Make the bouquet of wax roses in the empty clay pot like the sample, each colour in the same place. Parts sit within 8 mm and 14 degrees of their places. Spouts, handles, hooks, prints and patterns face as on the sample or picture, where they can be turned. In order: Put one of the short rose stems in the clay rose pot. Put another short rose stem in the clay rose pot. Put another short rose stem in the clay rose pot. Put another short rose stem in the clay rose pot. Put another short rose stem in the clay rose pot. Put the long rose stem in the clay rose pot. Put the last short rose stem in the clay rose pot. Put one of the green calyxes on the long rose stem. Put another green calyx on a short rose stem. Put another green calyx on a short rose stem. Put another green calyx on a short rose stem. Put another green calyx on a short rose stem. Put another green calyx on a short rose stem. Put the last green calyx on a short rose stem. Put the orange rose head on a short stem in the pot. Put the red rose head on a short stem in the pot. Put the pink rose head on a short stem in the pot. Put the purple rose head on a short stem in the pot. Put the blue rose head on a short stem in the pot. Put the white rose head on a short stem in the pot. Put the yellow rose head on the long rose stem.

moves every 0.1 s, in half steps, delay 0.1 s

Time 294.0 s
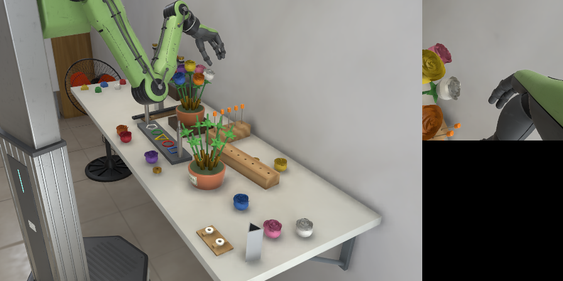C527 R502586585545588483553489584060t515509624i524584625m506585625r490540566e450595520

B442499527
B437498531
B433498533
B431498533
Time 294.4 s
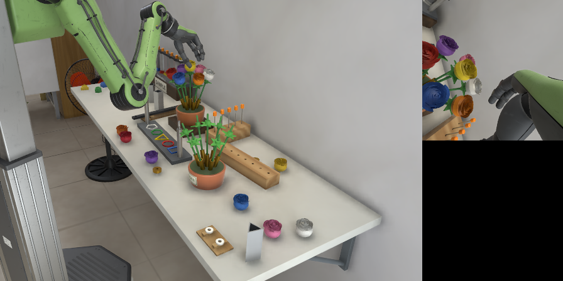C527 R485586577546588486547489588060t515509624i524584625m506585625r490540566e439595510

B430498533
B430498534
B430498533
B432498532
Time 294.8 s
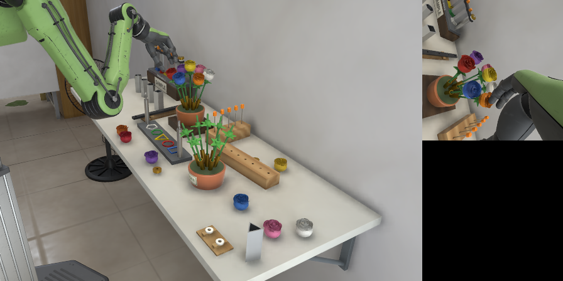C527 R459585562547588492537489592060t515509624i524584625m506585625r490540566e420595489

B436498531
B440498529
B445498526
B451498522
